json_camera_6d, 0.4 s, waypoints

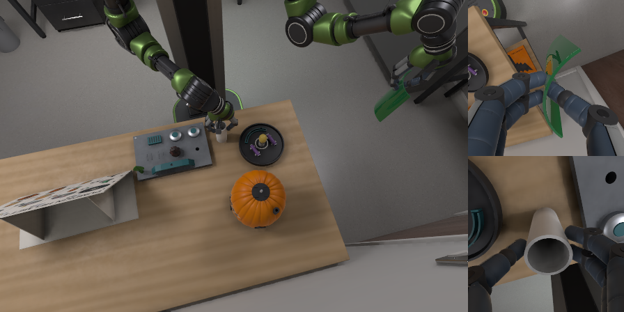R -49 -109 967, -4 36 93, -100 -1 -4, 39, tips 0 -28 146, 12 28 147, -12 28 147. L 488 -211 742, -5 34 94, 96 29 -5, 0, tips 0 7 146, 12 -7 147, -12 -7 146. Base. Camera 959, 1 -36 -93
{"right": {"position": [-0.049, -0.109, 0.967], "rotation": [0.005, 0.934, -0.358, -0.999, -0.009, -0.036], "gripper": 0.039, "thumb": [0.000, -0.028, 0.146], "index": [0.012, 0.028, 0.147], "middle": [-0.012, 0.028, 0.147]}, "left": {"position": [0.488, -0.211, 0.742], "rotation": [0.290, -0.893, 0.345, 0.956, 0.290, -0.052], "gripper": 0.000, "thumb": [0.000, 0.007, 0.146], "index": [0.012, -0.007, 0.147], "middle": [-0.012, -0.007, 0.146]}, "base": [0.000, 0.000, 0.000]}

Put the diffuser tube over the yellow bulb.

{"right": {"position": [-0.046, -0.113, 0.952], "rotation": [0.013, 0.934, -0.358, -0.999, -0.001, -0.040], "gripper": 0.022, "thumb": [0.000, -0.014, 0.141], "index": [0.012, 0.018, 0.144], "middle": [-0.012, 0.017, 0.144]}, "left": {"position": [0.488, -0.212, 0.742], "rotation": [0.290, -0.893, 0.345, 0.956, 0.290, -0.052], "gripper": 0.000, "thumb": [0.000, 0.000, 0.142], "index": [0.012, -0.001, 0.144], "middle": [-0.012, 0.000, 0.143]}, "base": [0.000, 0.000, 0.000]}
